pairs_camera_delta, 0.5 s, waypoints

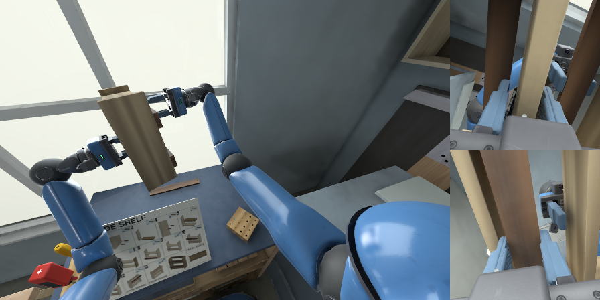R -253 -132 490, -79 41 -46, 13 84 53, 39. L -291 -33 507, 78 -42 46, -13 -84 -53, 41. Base. Head -18 40. Camera 1641, 0 -77 -64

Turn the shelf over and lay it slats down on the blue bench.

R: position x=+0 y=+0 z=-3 rotation rx=-0.8 ry=-0.6 rz=+0.7 grip=+25 | L: position x=+0 y=+1 z=-2 rotation rx=+0.2 ry=+0.0 rz=+0.1 grip=-40 | base forward=+0 left=+0 turn_left=+0.0
